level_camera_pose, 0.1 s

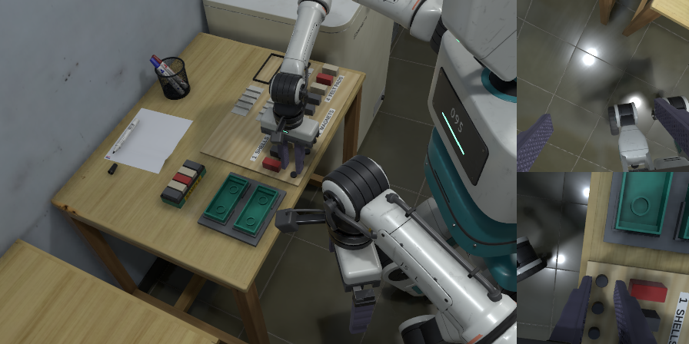R -16 984 781, -1 100 -1, -88 0 47, 28. L 64 736 340, 0 100 0, -13 0 99, 128. Base. Camera 1036, -8 79 61, 99 10 0
R496746445499600499412500547028 L516684335500600500487500599128 B500500500

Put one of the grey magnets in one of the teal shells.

R496746445500600500412500547028
